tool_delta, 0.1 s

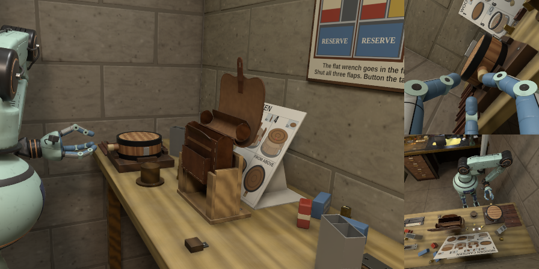R -353 301 1109, 89 -5 46, 5 100 1, 35, tips 0 -26 147, 22 13 146, -22 13 146. Base. Camera 377, 1 23 97, 100 -4 0

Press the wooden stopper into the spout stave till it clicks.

done
